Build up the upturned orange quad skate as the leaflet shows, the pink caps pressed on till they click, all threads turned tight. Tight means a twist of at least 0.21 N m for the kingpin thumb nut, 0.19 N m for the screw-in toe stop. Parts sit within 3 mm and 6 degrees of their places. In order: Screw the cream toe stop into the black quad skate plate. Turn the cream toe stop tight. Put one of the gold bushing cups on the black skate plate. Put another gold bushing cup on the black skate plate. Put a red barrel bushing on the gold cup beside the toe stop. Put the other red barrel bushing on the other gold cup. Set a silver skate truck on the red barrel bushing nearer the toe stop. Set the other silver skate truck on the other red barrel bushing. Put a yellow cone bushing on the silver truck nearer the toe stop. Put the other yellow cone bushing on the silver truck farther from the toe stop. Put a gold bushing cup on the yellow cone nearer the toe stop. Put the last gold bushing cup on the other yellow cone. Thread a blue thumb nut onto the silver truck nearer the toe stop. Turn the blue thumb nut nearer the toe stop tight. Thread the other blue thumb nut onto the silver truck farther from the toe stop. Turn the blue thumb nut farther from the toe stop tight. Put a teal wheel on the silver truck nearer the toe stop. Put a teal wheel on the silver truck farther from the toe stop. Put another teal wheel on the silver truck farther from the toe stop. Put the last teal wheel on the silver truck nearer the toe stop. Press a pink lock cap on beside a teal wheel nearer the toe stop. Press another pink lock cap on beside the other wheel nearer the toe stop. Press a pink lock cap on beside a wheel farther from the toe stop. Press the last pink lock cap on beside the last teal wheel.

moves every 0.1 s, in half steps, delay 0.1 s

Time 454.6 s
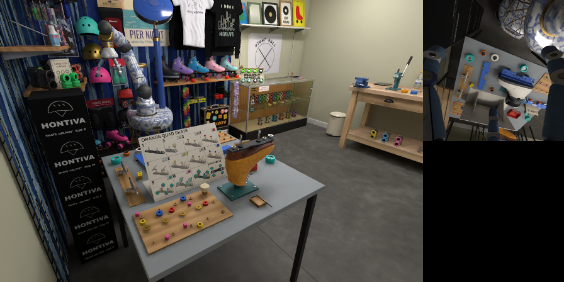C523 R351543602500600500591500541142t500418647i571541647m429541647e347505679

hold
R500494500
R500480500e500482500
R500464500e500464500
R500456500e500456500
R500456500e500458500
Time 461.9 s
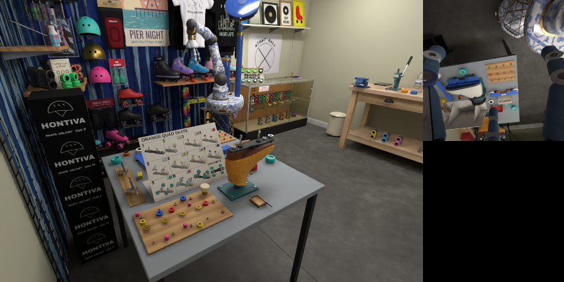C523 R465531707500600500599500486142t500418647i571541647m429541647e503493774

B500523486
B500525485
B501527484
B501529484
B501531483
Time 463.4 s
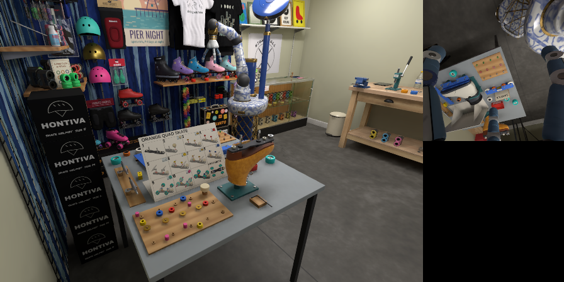C523 R505531707500600500594500465142t500418647i571541647m429541647e556493765

B502548473
B502549471
B502550471
B502551471
B502552470
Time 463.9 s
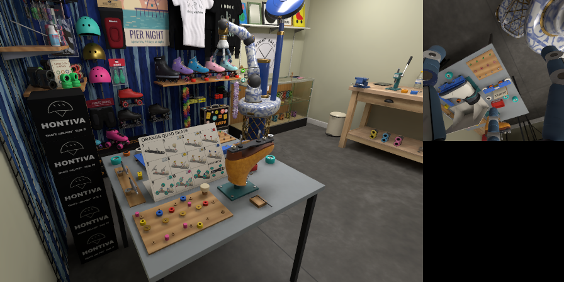C523 R524531704500600500590500456142t500418647i571541647m429541647e582493756

B503553469
B503554469
B502555469
B502555469
B503556468
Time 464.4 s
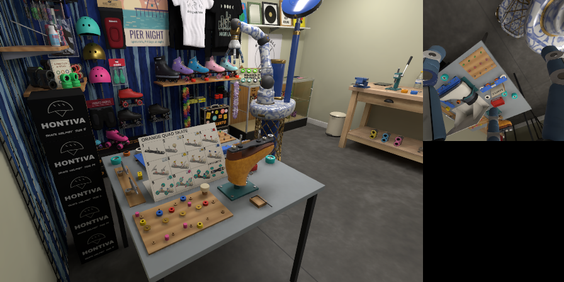C523 R546531698500600500584500446142t500418647i571541647m429541647e608493744

B503556467
B503557467
B502558467
B502559467
B503559466
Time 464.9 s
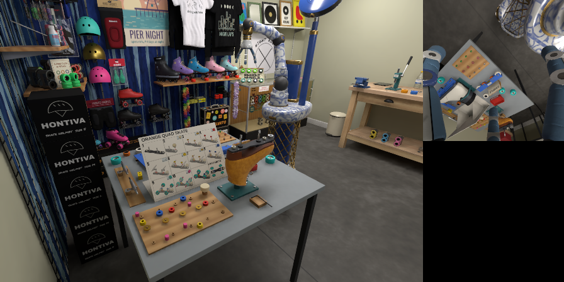C523 R567531690500600500576500436142t500418647i571541647m429541647e635493727

B503558466
B503558466
B503558467
B503559467
B502559466
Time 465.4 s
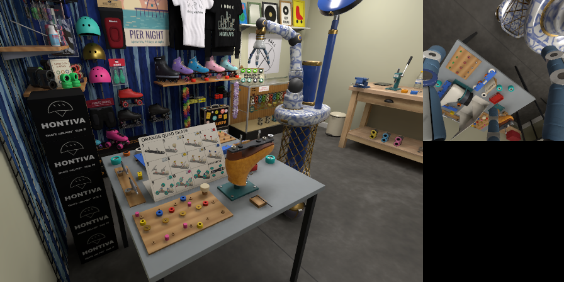C523 R588531678500600500568500426142t500418647i571541647m429541647e660493706

B502559466
B503558467
B503558467
B503557467
B503557467
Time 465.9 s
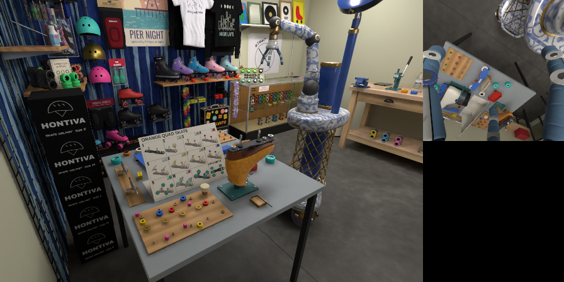C523 R607531664500600500558500418142t500418647i571541647m429541647e682493682

B503556468
B502556468
B502555468
B502555468
B503554469
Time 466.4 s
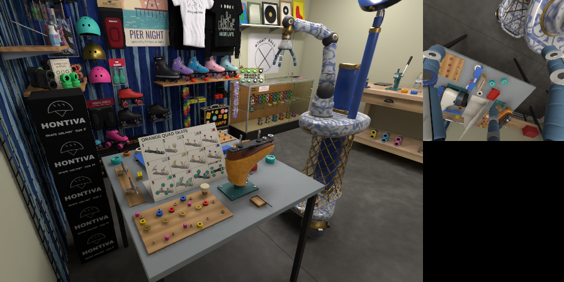C523 R624531648500600500547500412142t500418647i571541647m429541647e701493657

B502553470
B502552470
B502551471
B502550472
B502549472
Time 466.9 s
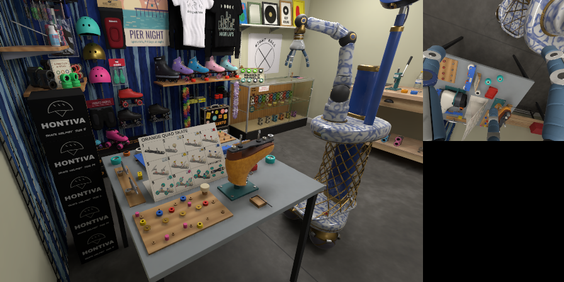C523 R638531631500600500537500407142t500418647i571541647m429541647e715493631

B502547473
B502546473
B502544474
B502543475
B502542476
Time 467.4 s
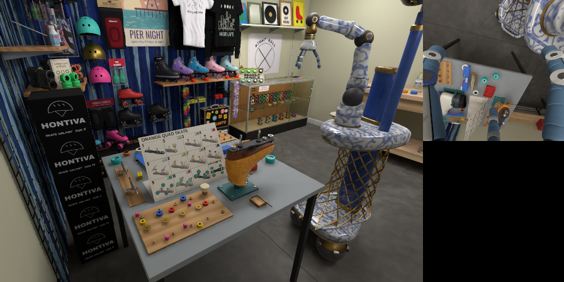C523 R648531615500600500527500404142t500418647i571541647m429541647e725493607

B501541477
B501539478
B501537479
B502536479
B501534480
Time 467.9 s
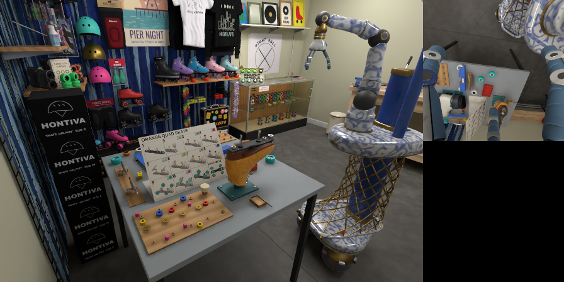C523 R656531601500600500518500402142t500418647i571541647m429541647e732493586

B501532482
R500500502 B501530483
B501529483
B501527484
B501525486
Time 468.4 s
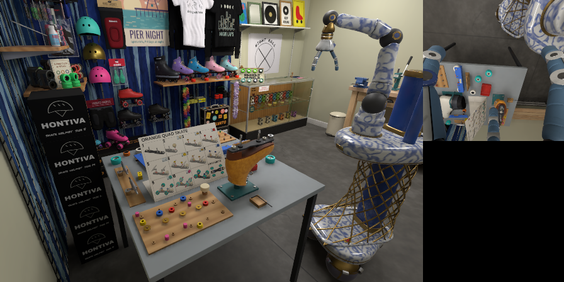C523 R661531589500600500511500401142t500418647i571541647m429541647e736493569

B501523487
B500521488
B500519489
B500517491
B501515492
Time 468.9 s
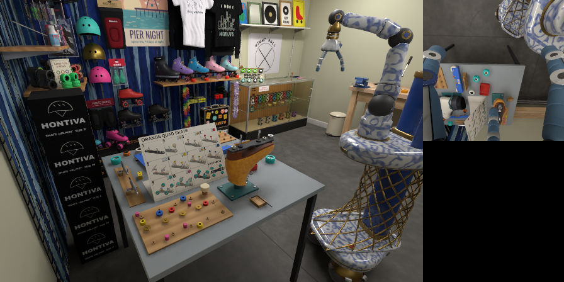C523 R664531580500600500507500400142t500418647i571541647m429541647e738493557

B501512493
B500510493
B500509495
B500507496
B500504498
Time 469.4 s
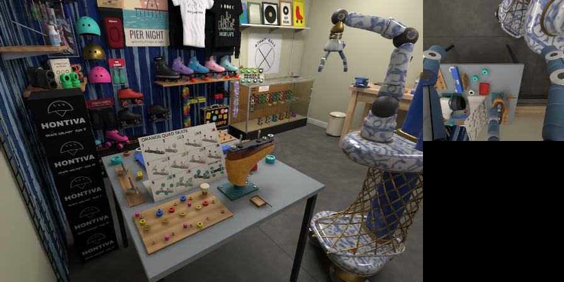C523 R665531576500600500504500400142t500418647i571541647m429541647e738493550

hold
hold
hold
hold
hold
B501503498
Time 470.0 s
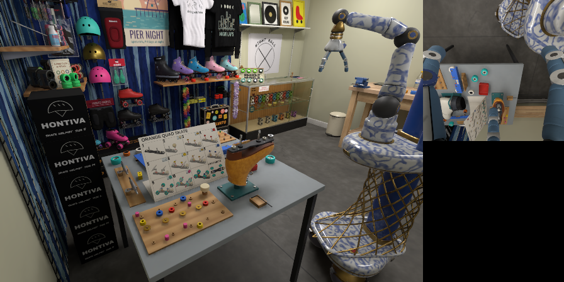C523 R666531575500600500504500400142t500418647i571541647m429541647e739493549

B501508495
B502512492
B503515489
B504519487
B504523485
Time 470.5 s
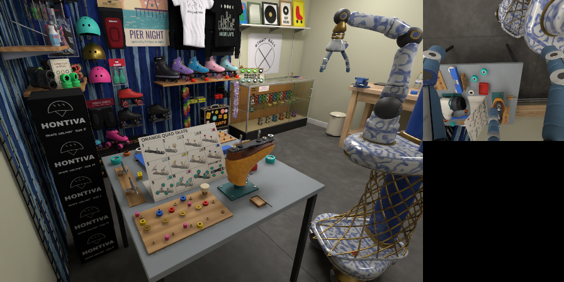C523 R666531571500600500501500400142t500418647i571541647m429541647e738493545

B505526482
B506530480
B507533478
B507536475
B508539473
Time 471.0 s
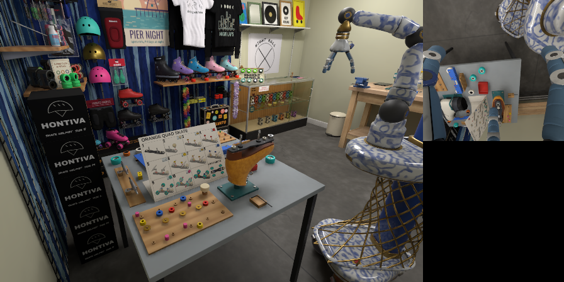C523 R667531560500600500493500400142t500418647i571541647m429541647e737493529

B508542471
B509545470
B510548468
B511550466
B511552464
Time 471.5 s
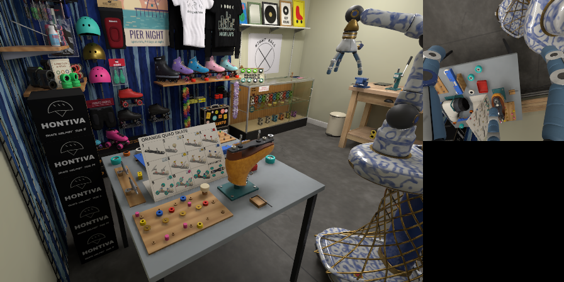C523 R666531544500600500482500402142t500418647i571541647m429541647e733493506

B512554462
B512556461
B512558461
B512560460
B513560459
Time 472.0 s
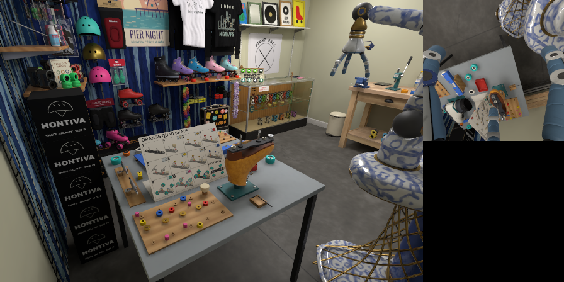C523 R663531523500600500468500405142t500418647i571541647m429541647e723493477

B514561458
B514562458
B513562457
B513562457
B514563457
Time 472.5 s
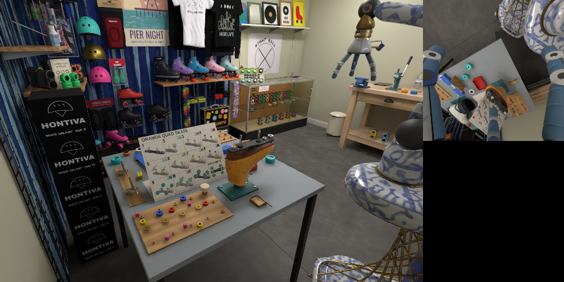C523 R656531501500600500453500412142t500418647i571541647m429541647e708493446

B514563457
B514562458
B513561459
B513560459
B513558460
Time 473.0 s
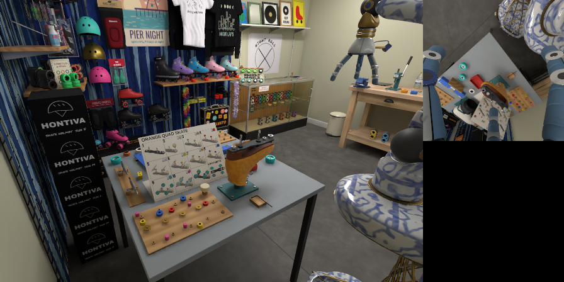C523 R645531481500600500439500420142t500418647i571541647m429541647e688493417

B512558460
B512556462
B512555463
B511552465
B510550465
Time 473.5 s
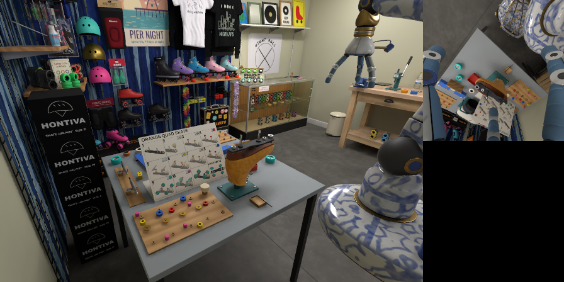C523 R633531464500600500428500430142t500418647i571541647m429541647e665493395

B510547467
B509545469
B508542472
B508539474
B507536476
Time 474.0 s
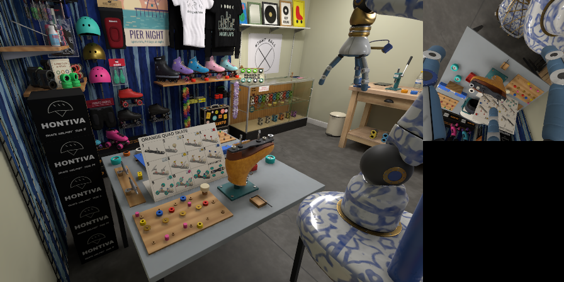C523 R621531452500600500421500439142t500418647i571541647m429541647e645493379

B507533478
B506529480
B505525482
B504522485
B503519488
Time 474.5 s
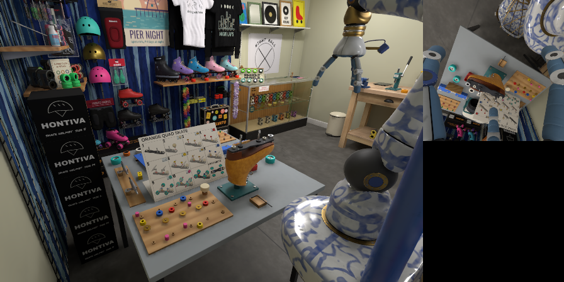C523 R613531445500600500416500445142t500418647i571541647m429541647e630493370

B503515490
B502511492
B501507495
hold
hold
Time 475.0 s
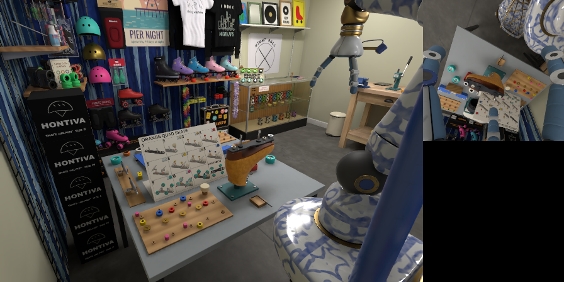C523 R610531442500600500415500448142t500418647i571541647m429541647e623493366

hold
R486510502t500504500i496498500m504498500
R466522505500498500500t500510500i492495500m508495500
R444538510t500512500i490494500m510494500
R426550512500496500500t500510500i491495500m509495500
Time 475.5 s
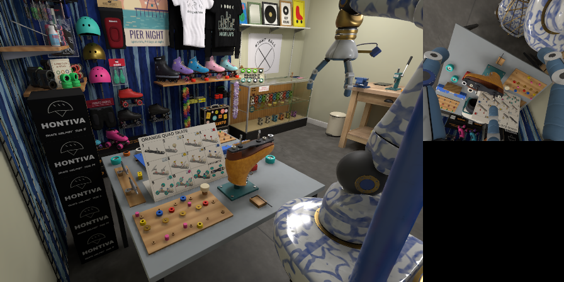C523 R605535443500600500415500447133t500425647i565537647m435537647e623493366

R410562515500494500500t500507500i491495500m509495500
R400570515500494502500t500505500i491495500m509495500
R394572517500492502500t500505500i491495500m509495500
R394570515502490502500t500506500i491495500m509495500
R394570513502490502500t500507500i491495500m509495500
